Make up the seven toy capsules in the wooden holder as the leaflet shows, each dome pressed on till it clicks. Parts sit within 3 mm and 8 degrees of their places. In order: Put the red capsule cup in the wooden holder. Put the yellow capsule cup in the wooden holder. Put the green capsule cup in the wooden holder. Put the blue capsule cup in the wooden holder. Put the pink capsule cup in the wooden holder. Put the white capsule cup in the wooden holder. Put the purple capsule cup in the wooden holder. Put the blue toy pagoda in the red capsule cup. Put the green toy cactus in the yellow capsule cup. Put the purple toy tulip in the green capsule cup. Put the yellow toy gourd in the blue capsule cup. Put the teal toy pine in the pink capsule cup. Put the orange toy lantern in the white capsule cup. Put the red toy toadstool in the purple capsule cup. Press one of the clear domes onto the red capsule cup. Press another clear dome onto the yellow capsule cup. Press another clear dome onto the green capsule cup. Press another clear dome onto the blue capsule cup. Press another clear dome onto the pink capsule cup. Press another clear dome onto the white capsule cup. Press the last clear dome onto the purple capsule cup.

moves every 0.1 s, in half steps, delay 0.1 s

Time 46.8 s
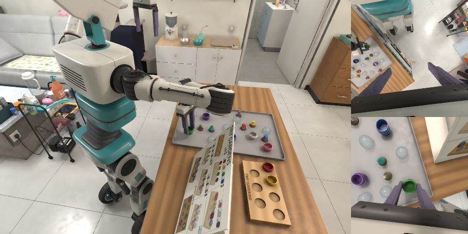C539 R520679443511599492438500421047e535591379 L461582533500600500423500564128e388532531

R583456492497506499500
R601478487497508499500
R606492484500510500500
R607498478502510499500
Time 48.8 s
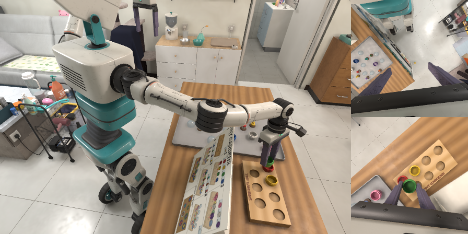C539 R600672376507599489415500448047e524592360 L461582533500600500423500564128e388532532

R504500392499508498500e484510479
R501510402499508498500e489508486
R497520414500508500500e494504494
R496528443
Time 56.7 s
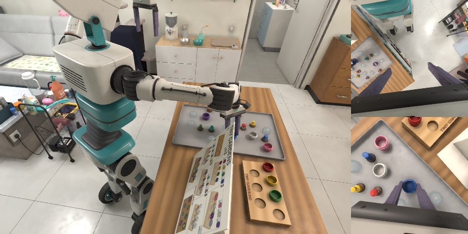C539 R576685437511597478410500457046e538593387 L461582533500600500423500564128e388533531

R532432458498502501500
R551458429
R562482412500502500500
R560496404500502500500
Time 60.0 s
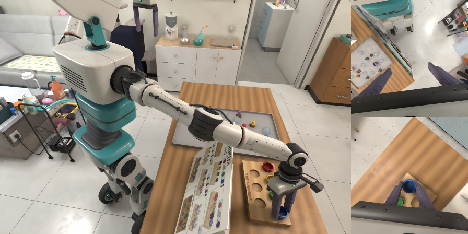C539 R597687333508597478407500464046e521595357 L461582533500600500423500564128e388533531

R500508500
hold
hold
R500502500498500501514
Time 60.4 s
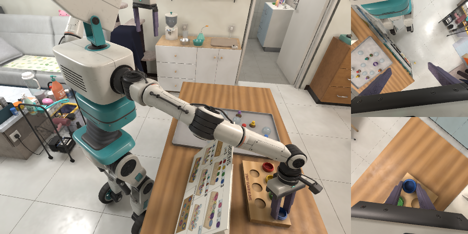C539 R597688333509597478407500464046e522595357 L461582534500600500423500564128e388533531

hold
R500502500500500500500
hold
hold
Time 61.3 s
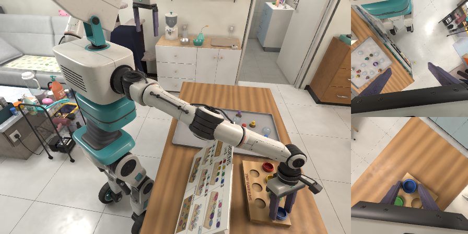C539 R597688333509597477407500464060e522595357 L461582533500600500423500564128e388533531

R500466504
R505448518500492500500
R510440534500482500500
R514456551500474500500
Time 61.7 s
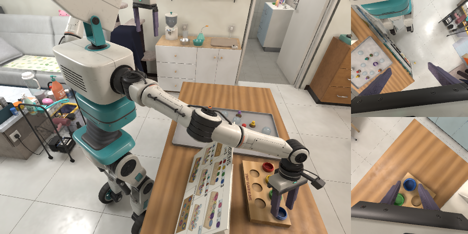C539 R598679336510597478408500460060e518595353 L461582533500600500423500564128e388533531

R519480566500468500500
R522494574500464500500
R520500575500464500500
R519500573500464500500
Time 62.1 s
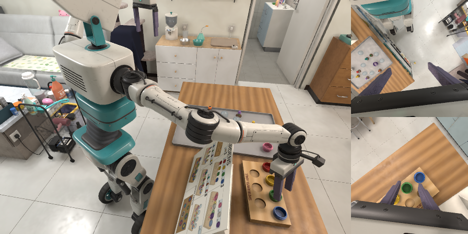C539 R602675350515597481421500439060e519594354 L461582533500600500423500564128e388533531

R520500575501464502500
R520500575501464502500
R520502575500464500500
R519500573500464500500
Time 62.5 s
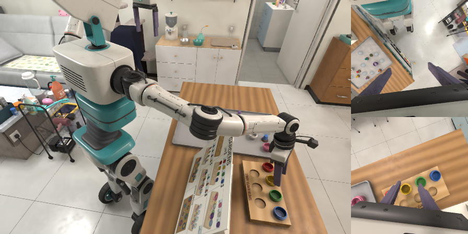C539 R606675366519597485441500419060e523594358 L461582533500600500423500564128e388533531

R520500575502464499500
R520500575502464499500
R520500575500464500500
R519500573500464500500
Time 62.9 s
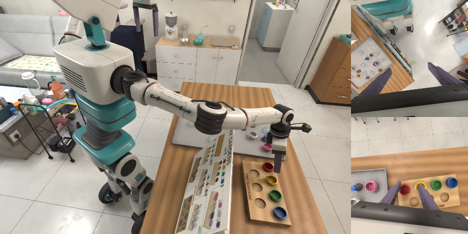C539 R610675383523597491465500406060e527594364 L461582533500600500423500564128e388533531

R517500575500464500500
R517500575500464500500
R519500573502464499500
R519500573503464501500
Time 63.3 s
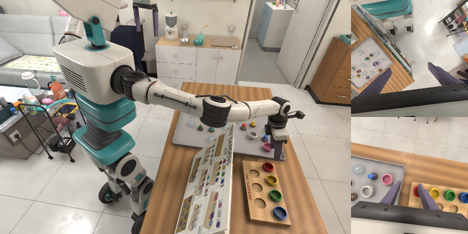C539 R614675399524597498492499400060e532594372 L461582533500600500423500564128e388533531

R519502573500464500500e523496547
R517510570500468500500e523494550
R515518560500472500500e517502549
R511528538500482500500e511514536
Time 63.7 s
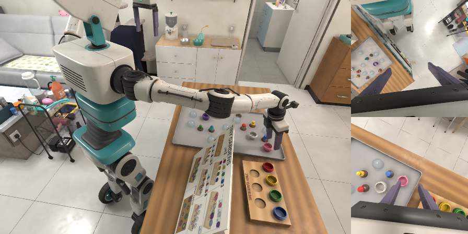C539 R618677415523597504518500402060e536594383 L461582534500600500423500564128e388533531

R505532518502492499500e504514517
R500522504502496499500
hold
hold
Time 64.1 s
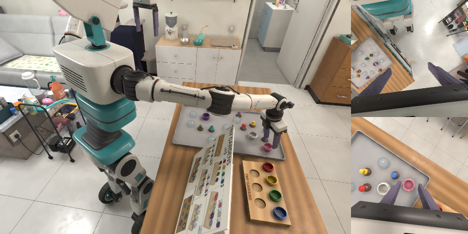C539 R619682419523597506525500403060e537596385 L461582533500600500423500564128e388533531

hold
R502500499
hold
hold
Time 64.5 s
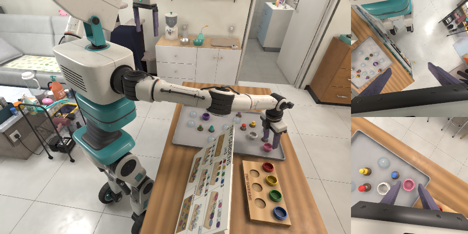C539 R619682419523597506525500403060e537596385 L461582533500600500423500564128e388533531

hold
R499512503
R499524503
R499534503
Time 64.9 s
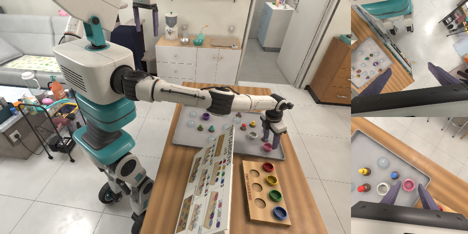C539 R619684419523597506525500403060e537597386 L461582533500600500423500564128e388533531

R501536502
R500530500
R500518500
R501508497
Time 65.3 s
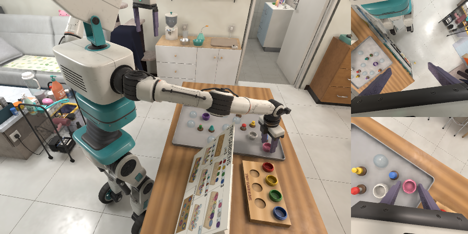C539 R619691419523597506525500403060e538599389 L461582533500600500423500564128e388533531

hold
hold
R500500500500500500475
hold
hold
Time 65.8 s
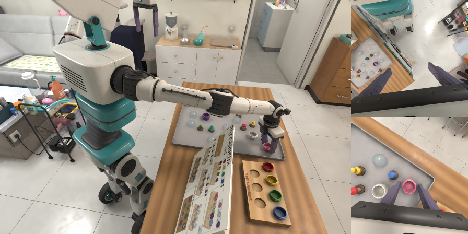C539 R619691419523597506525500403050e538600389 L461582533500600500423500564128e388533531

hold
hold
hold
R500482500
R500462500
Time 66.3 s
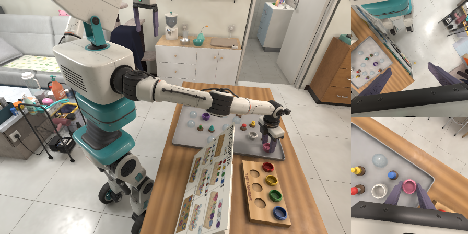C539 R619690419523597506525500403048e538599388 L461582533500600500423500564128e388533531

R497438499500498500500
R494424494500494500500
R485432481500482500500
R475452469500470500500
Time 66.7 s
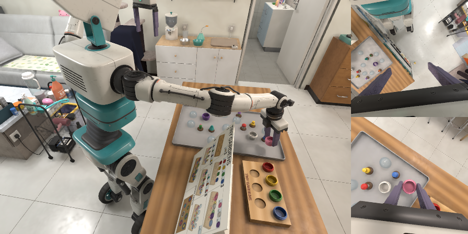C539 R617675417524597508531500405048e535594380 L461582534500600500423500564128e388533531

R471476462501464502500
R469494460499464503500
R469500463499464503500
R469500463500464500500
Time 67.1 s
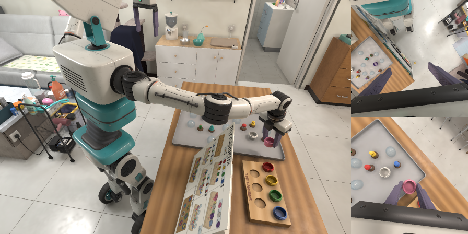C539 R611672409520597513556500417048e530593369 L461582533500600500423500564128e388533531

R469500460500464500500
R469502460501464502500
R469502463501462502500
R468500461500462500500
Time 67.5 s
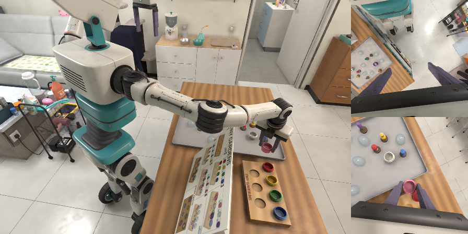C539 R604672400516597519577500436048e525593361 L461582533500600500423500564128e388533531

R469498460500464500500
R469500460501464502500
R468500461501464502500
R469500460500464500500
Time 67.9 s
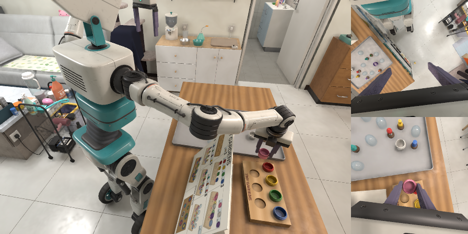C539 R597672391510597523591500459048e520593355 L461582533500600500423500564128e388533531

R468500461500462500500e480508484
R468502461500464500500
R471510462498466501500
R473520465498470501500
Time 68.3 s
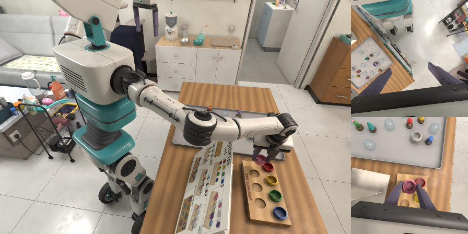C539 R591673383504597524599500485048e516595351 L461582533500600500423500564128e388533531

R483528478500480500500
R492532488500490500500
R498522497
R500508500
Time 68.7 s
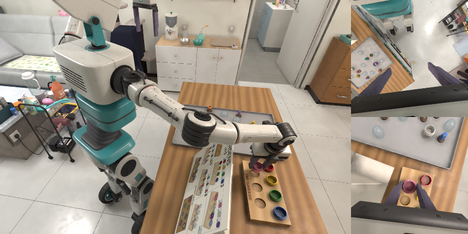C539 R588679380501597524600500495048e516595351 L461582533500600500423500564128e388533531

hold
hold
hold
R501512502
R501526502
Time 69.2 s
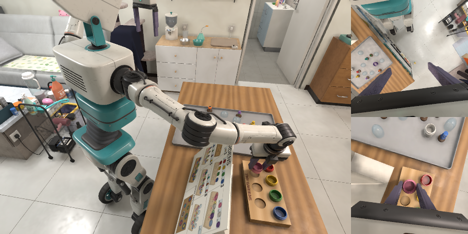C539 R588679380501597524600500495048e516595351 L461582533500600500423500564128e388533531

R501530502
R500528500
R500522500
R500514500
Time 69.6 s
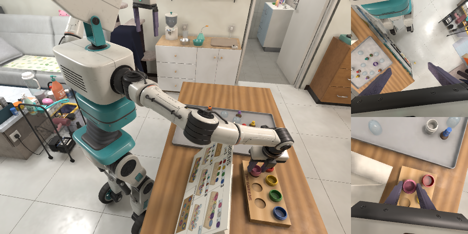C539 R588685380501597524600500495048e518595353 L461582533500600500423500564128e388533531

R500512500
R500512500
R500508500
hold
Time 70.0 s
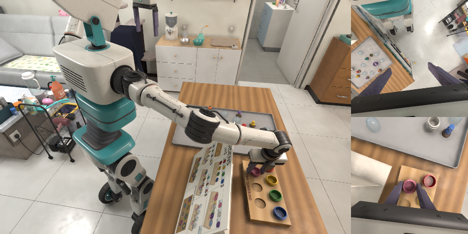C539 R588688380501597524600500495048e518595353 L461582533500600500423500564128e388533531

hold
R499502498500500500513
hold
hold
hold
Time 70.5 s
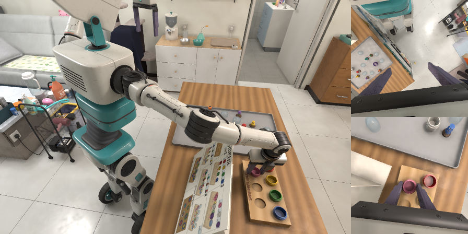C539 R588688380501597524600500495061e518595353 L461582533500600500423500564128e388533531

hold
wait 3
R501484502
R504464502
R516448511500506500500
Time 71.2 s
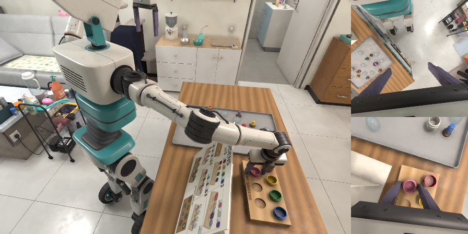C539 R588686380501597524600500495061e517594352 L461582533500600500423500564128e388533531

R535442525498512501500
R557456544497518502500
R572478560496526500500
R574494574496532500500
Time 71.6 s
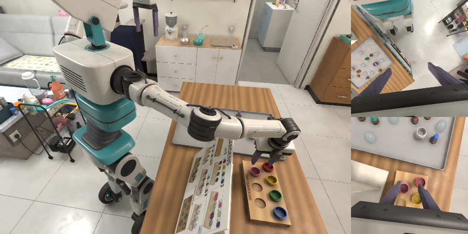C539 R598676387503597523599501484061e525594361 L461582533500600500423500564128e388533531

R568500580496534500500e554496584
R554500587496534500500e545494581
R541500593496534500500e535494573
R523502597496536500500
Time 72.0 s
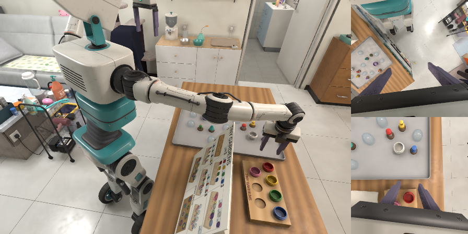C539 R611675405507598518592501460061e535593379 L461582533500600500423500564128e388532531

R509500602494536502500
R493500600496532500500
R482500597496530500500
R473510587497528502500
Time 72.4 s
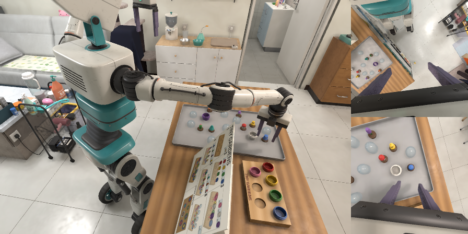C539 R611675427510599512578500438061e538592389 L461582534500600500423500564128e388533531

R471522573498524501500
R479530545500514500500
R489532519501506502500
R496522505
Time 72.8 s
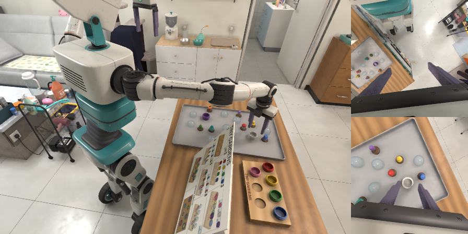C539 R606680440510599509569500427061e539593394 L461582534500600500423500564128e388533531

hold
hold
hold
hold
R500512500
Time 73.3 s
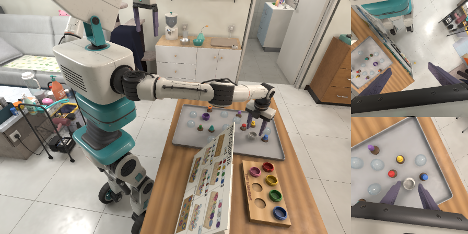C539 R606682441510599510568500427061e539593394 L461582533500600500423500564128e388533531

R498524501
R498534501
R500536500
R502530499
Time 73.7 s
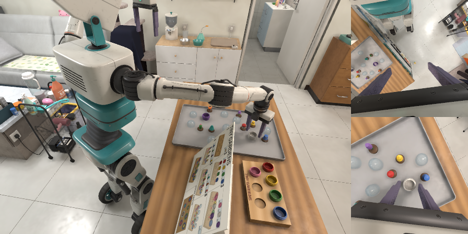C539 R605688441510599510568500427061e539596396 L461582533500600500423500564128e388533531

R500518500
R500508500
hold
hold
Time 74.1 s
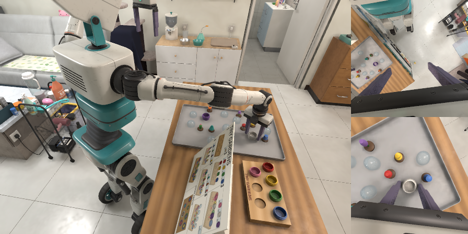C539 R606691441510599510568501427061e539597397 L461582533500600500423500564128e388533531

R501500502499500498475
hold
R500500500500500500500
hold
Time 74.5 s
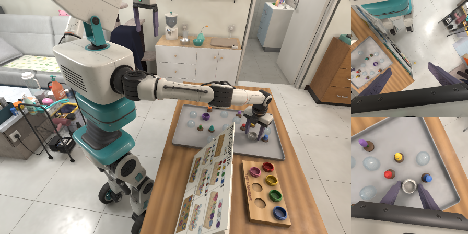C539 R606691441510599509568500427060e539597397 L461582533500600500423500564128e388533531

hold
hold
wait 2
R500484500
R500464500
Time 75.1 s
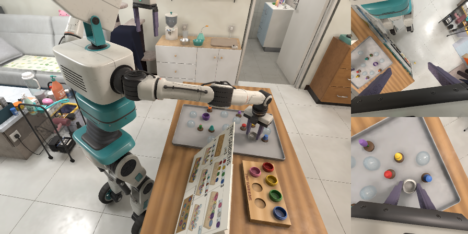C539 R606691441510599509568500427048e539597396 L461582533500600500423500564128e388533531

R501440497e499468484
R504426488500498500500
R513432461501492502500
R520450432499486503500
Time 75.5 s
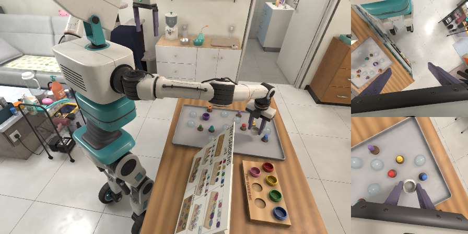C539 R607677439511599510569500428048e539591391 L461582533500600500423500564128e388532531

R523474411498482501500
R521492403500480500500
R513500399500480500500
R506500399500478500500
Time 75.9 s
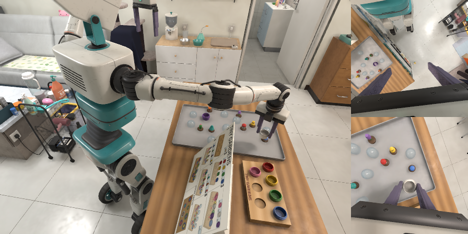C539 R611672419508599511579500438048e537591383 L461582533500600500423500564128e388532531

R496500398500478500500
R486500397500478500500
R476500401499476498500
R467500405498476501500
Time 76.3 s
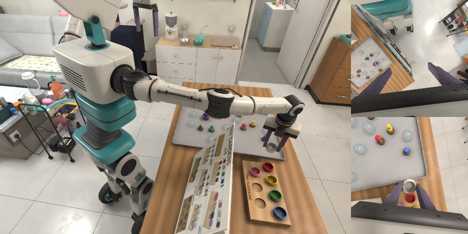C539 R610672397507599513588500453048e532592372 L461582533500600500423500564128e388532531

R455500408498478501500
R448500412500478500500
R440498418501478502500e442516428
R433502422499480503500e439522435
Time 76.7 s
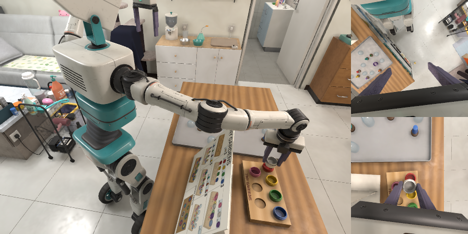C539 R600672377505599513595499469048e521594356 L461582533500600500423500564128e388533531

R435512433499482503500e441522445
R444520446501486502500
R463530469501492502500
R483532485498496501500
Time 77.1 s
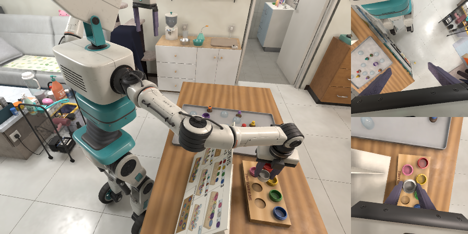C539 R587675363503599514598500480048e510598346 L461582533500600500423500564128e388532531

R495520496
hold
R500500500
R502500499502500499500
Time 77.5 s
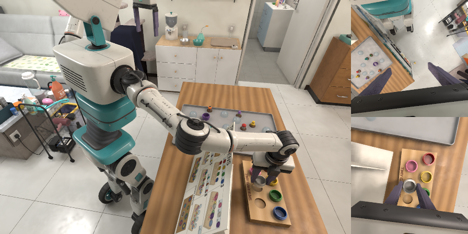C539 R585679362502599513598500482048e510598346 L461582533500600500423500564128e388532531

hold
hold
hold
R501512502
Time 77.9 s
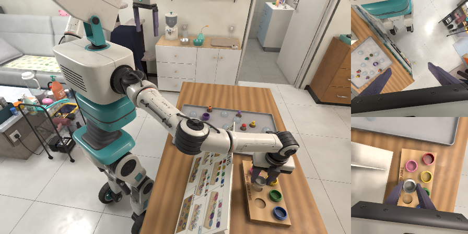C539 R586679362503599514598500482048e510598346 L461582533500600500423500564128e388532531

R499526503
R501530502
R500528500
R500522500
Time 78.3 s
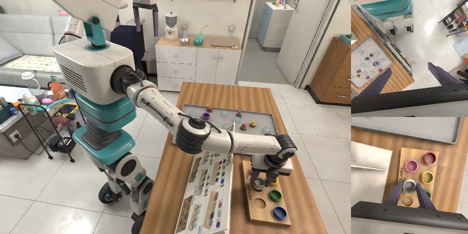C539 R586684362502599514598500482048e512598347 L461582533500600500423500564128e388532531

R500516500
R500512500
R500512500
R500508500
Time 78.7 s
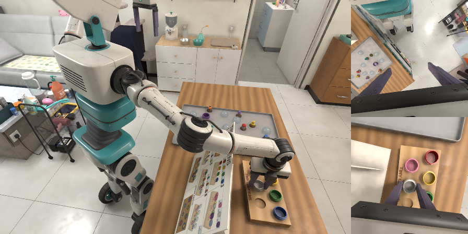C539 R586688362503599514598500482048e513598348 L461582533500600500423500564128e388532531

hold
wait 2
R500502500500500500513
hold
hold
